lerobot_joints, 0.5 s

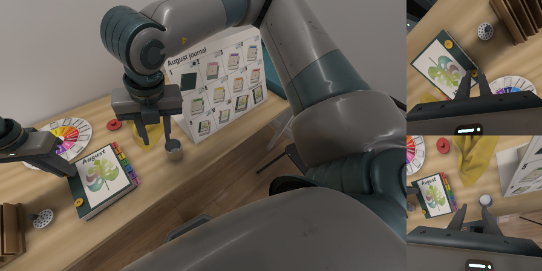R joints 103 23 -85 134 -82 86 123, 402 -29 142, 10 10 -99, -19 -97 -12, 46. L joints 82 53 -78 129 90 -98 56, 471 251 57, 0 0 -100, 33 94 0, 20. Torso joints 587. Base. Head -27 54. Camera 120 -32 503, 52 -26 -81, -45 -89 0
{"right_j1.pos": 103.1, "right_j2.pos": 23.5, "right_j3.pos": -84.9, "right_j4.pos": 134.4, "right_j5.pos": -81.8, "right_j6.pos": 85.8, "right_j7.pos": 123.2, "right_grip.pos": 36, "left_j1.pos": 82.4, "left_j2.pos": 53.3, "left_j3.pos": -77.6, "left_j4.pos": 129.1, "left_j5.pos": 89.9, "left_j6.pos": -97.7, "left_j7.pos": 56.1, "left_grip.pos": 15, "t1.pos": 587.4, "forward.pos": 0.0, "left.pos": 0.0, "turn_left.pos": 0.0, "pan.pos": -26.7, "tilt.pos": 54.0}

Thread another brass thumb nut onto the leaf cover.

{"right_j1.pos": 103.1, "right_j2.pos": 23.5, "right_j3.pos": -84.9, "right_j4.pos": 134.4, "right_j5.pos": -81.8, "right_j6.pos": 85.8, "right_j7.pos": 123.2, "right_grip.pos": 36, "left_j1.pos": 81.5, "left_j2.pos": 53.3, "left_j3.pos": -77.1, "left_j4.pos": 129.0, "left_j5.pos": 89.5, "left_j6.pos": -97.8, "left_j7.pos": 6.1, "left_grip.pos": 0, "t1.pos": 587.5, "forward.pos": 0.0, "left.pos": -0.1, "turn_left.pos": 0.0, "pan.pos": -26.7, "tilt.pos": 54.0}
